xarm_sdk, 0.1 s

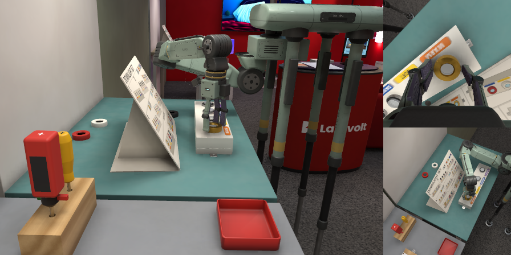R 397 351 81, 0 0 -100, 60 80 0, 67. Base. Camera 479 1314 413, -1 -94 -34, -100 0 3
arm.set_servo_cartesian([397.0, 350.5, 80.9, -179.8, 0.1, 143.0])
arm.set_gripper_position(476)
base.move(0.0, 0.0, 0.0)

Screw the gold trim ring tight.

arm.set_servo_cartesian([396.8, 350.9, 81.2, -179.8, 0.0, 169.5])
base.move(0.0, -0.1, 0.0)
